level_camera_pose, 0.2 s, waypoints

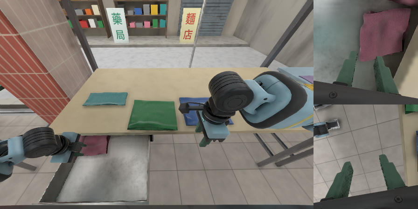R 160 357 191, 0 100 0, 1 0 100, 46. L -363 519 208, 1 96 27, 0 -27 96, 30. Base. Head 0 45. Camera 1318, 0 71 71, 100 0 0
R540589298500600500501500600046 L409630302501596527500473596030 B500500500 E500500

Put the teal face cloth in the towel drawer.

L409629302501597526500474597030 E499500
